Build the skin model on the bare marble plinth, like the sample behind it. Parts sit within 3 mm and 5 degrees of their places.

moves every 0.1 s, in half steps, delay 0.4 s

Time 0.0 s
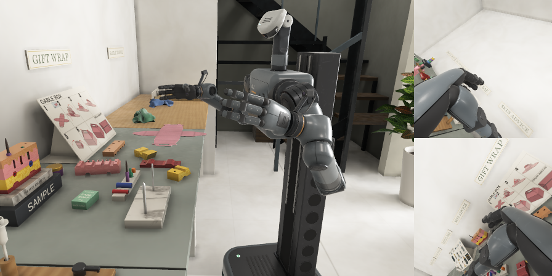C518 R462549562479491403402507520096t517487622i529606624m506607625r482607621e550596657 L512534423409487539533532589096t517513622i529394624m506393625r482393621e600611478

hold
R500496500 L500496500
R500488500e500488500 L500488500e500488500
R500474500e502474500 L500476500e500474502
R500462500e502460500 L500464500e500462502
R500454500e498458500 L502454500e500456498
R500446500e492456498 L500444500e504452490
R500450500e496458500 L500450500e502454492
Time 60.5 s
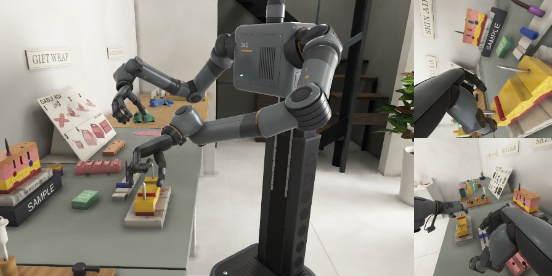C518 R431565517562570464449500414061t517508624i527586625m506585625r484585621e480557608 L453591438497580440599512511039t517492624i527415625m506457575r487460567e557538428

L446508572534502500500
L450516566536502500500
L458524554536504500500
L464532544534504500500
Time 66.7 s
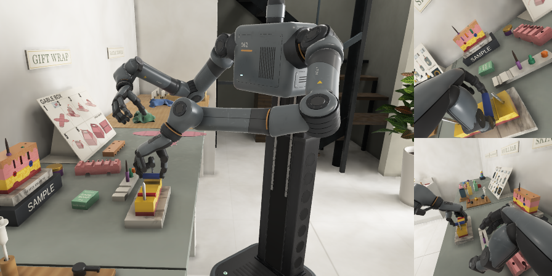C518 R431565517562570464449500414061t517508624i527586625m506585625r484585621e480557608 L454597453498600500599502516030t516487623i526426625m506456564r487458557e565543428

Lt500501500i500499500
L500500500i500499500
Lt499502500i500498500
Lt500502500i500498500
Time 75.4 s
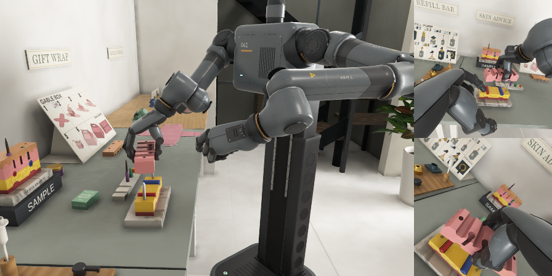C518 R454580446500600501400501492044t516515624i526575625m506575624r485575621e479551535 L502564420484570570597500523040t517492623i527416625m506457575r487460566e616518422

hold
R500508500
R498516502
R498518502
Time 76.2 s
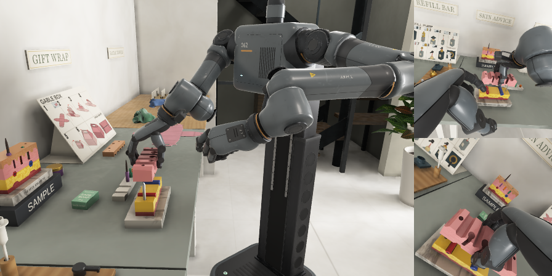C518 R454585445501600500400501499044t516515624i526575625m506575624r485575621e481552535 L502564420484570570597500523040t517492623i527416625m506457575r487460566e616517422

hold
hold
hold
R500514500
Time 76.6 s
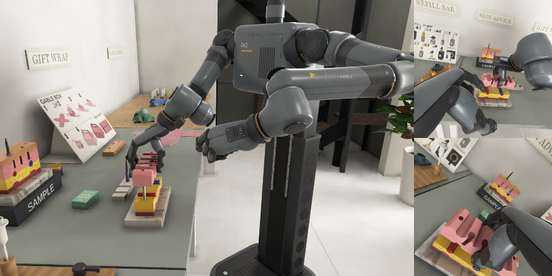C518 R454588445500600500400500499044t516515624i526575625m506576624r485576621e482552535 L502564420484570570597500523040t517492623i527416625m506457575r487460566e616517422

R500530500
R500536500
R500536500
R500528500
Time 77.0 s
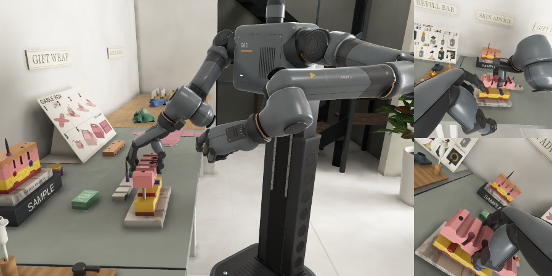C518 R454590445500600500400500499044t516515624i526575625m506575624r485575621e482552535 L502564420484570570597500523040t517492623i527416625m506457575r487460566e616517422

R500522502t503526495i499486498m500492498r500496499
Rt501509499i500495499m500497499r500499500
R500502502t500499500i500501500m500501500r500501500
Rt500499500i500501500m500501500r500502500
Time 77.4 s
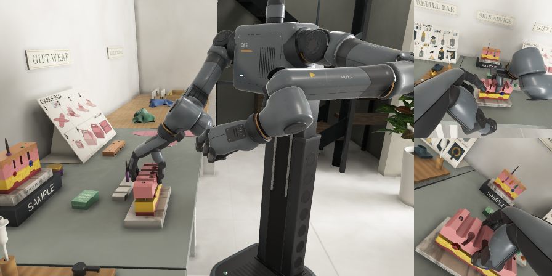C518 R454598445501600500400501499044t516515624i526575625m506575624r485575621e484554536 L502564420484570570597500523040t517492623i527416625m506457575r487460566e616517422

Rt500499500i500502500m500502500r500502500
Rt500499500i500502500m500502500r500503500
Rt500495500i501505500m500505500r500505500
R500500500t500492500i501507500m500508500r499508500
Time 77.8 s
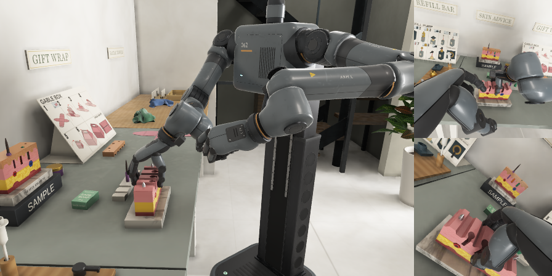C518 R454599445501600500400501499049t517512624i526577625m506577625r485577621e484554536 L502564420484570570597500523040t517492623i527416625m506457575r487460566e616517422

Rt500495500m500506500
Rt500499500
Rm500501500r500501500
Rt500502500
hold
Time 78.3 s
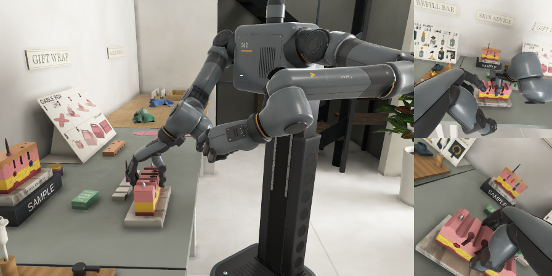C518 R454599445500600500400500499062t517506624i527584625m506584625r484585621e484554536 L502564420484570570597500523040t517492623i527416625m506457575r487460566e616517422

hold
R500474502 L484494518498502500500t500496500i499506500
R500446504500498500500e484490502 L464486540494506500500t500490500i499511500
R496422514496494500500e474492516 L446482562488512498500t500489500i499512500
R490410528492490500500e466498532 L434484574484518498500t500491500i499511500
R480412550486484498500e454506562 L428488582480520500500t500492500i499505500
R472424570484478496500e454514588 L428492584478520500500t500503500
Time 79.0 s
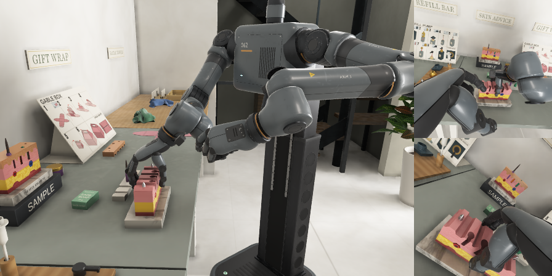C518 R454597445500600500400500499061t517508624i527585625m506585625r484586621e484554536 L501564421484570570598500522038t516492624i527417625m506457575r487460566e615518422

R468438584482474496500e464520608 L426496586478518500500t501498500i500506499m500500499r500500499
R464450592480472496500e476520618 L426500586480520502500t500498500i500501500m500499500r500500501
R462462596480474494500e488518624 L428504584480520504500t500495500
R460468598480474494500 L430506582478520504500t500498500i500501500m500500501r500500501
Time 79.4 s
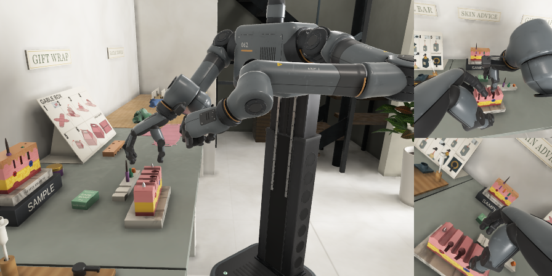C518 R452579451501600494400500491061t517508624i527585625m506585625r484586621e476554544 L488561436493577563599501510020t517480624i526430625m506457575r487460566e604520418

R460474600482472492500 L430510582478520506500t501495499i500506499m500500499r500500498
R460480604482472492500 L430514584478520506500t500498500i500499500m500501500r500500499
R458486604480472490500 L430520582478522506500r500500501
R458490602480472488500 L432522582478522508500m500500501r500500501
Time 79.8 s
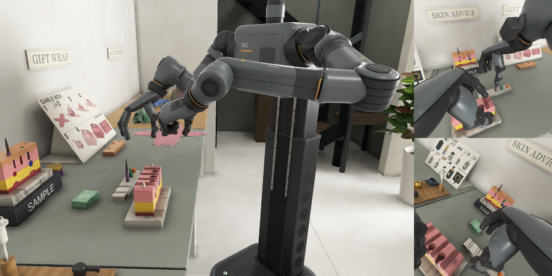C518 R444568469507598480404501472061t517508624i527585625m506585625r484586621e470558569 L472561454501586551600502494017t517478624i525432625m506456574r487460567e586525416

R458492598482472488500 L432528580478524510500i500499500
R458496596482472486500 L434534578476524512500
R460500592482470486500 L438540574476526514500
R462504586482470484500 L444546568478526514500
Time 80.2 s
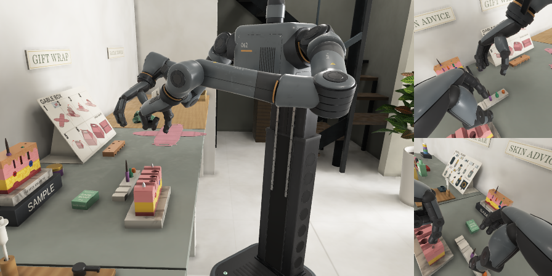C518 R436563491518593468412501453061t517508624i527585625m506585625r484586621e475558595 L457564471505593535598503478014t517475623i525433625m506457575r487460566e564529420

R466506578484470482500 L452552560478524516500
R468506570486470482500 L458556552478524518500
R472506558486472482500 L466562542480526518500
R478508550488472484500 L474568534482526518500e474512536
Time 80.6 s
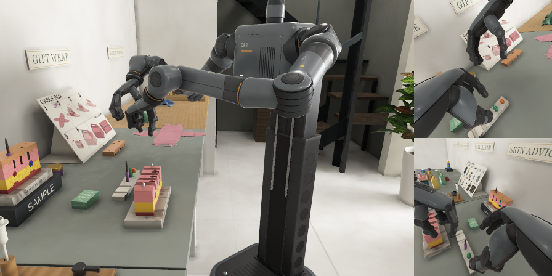C518 R427562514536585461426500433061t517508624i527585625m506585625r484586621e482554613 L442573489502599516590505457015t517475624i525432625m506456575r487460567e542531432

R484510540490478488500 L482574522484522516500
R486508532494486492500 L488578514488516514500
R494506518498494494500 L494572506494510508500
L496554502
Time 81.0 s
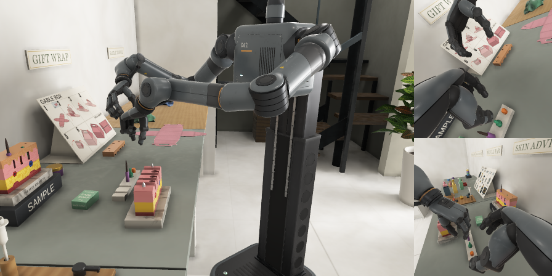C518 R421563527553575461440501420061t517508624i527585625m506585625r484586621e480552614 L433584498493600502581507442015t517475624i525432625m506456575r487460567e535533440

L498530500
hold
hold
hold
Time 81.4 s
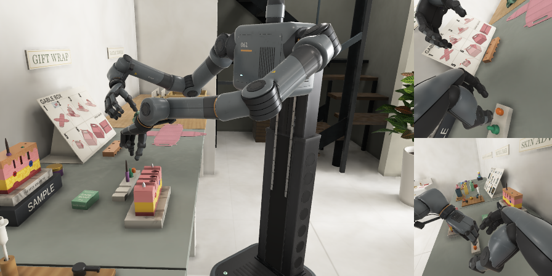C518 R419565534562569463449500414061t517508624i527585625m506585625r484586621e477551612 L430599502484599495572508431015t517475624i525432625m506456575r487460567e532537446

hold
L498516498
L496532496
L496536498
L498530498
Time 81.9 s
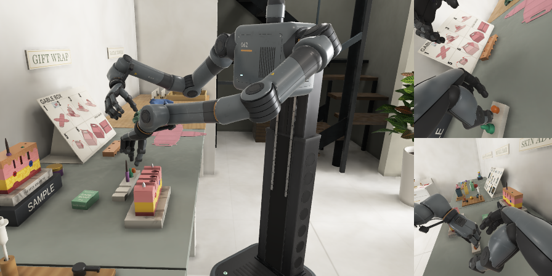C518 R419565534562569463449501414061t517508624i527585625m506585625r484586621e477551612 L429603502483598495572509431015t517475624i525432625m506456575r487460567e532539448

L500518500
hold
hold
hold
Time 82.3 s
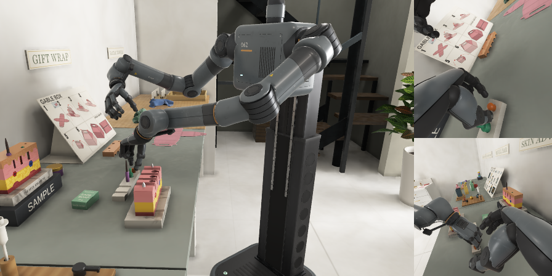C518 R419565534562569463449501414061t517508624i527585625m506585625r484586621e477551612 L429608501484599495572508431015t517475624i525432625m506456575r487460567e532540450

Lt500497500i500502500
Lt500495500i500504500
Lt500495500
Lt500495500i500504500
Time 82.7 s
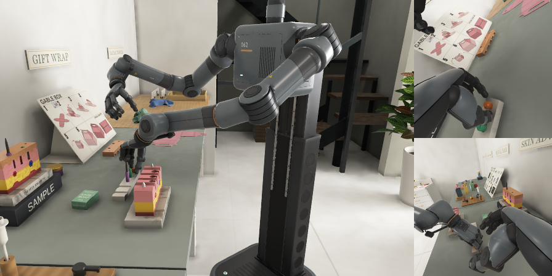C518 R419565534562569463449501414061t517508624i527585625m506585625r484586621e477551612 L429610501483598495572509431014t517475624i525432625m506456575r487460567e531541451

Lt500496500i500504500
Lt500496500i500504500
Lt500495500i500504500
Lt500501500i499505500
Lt501497499i500502499
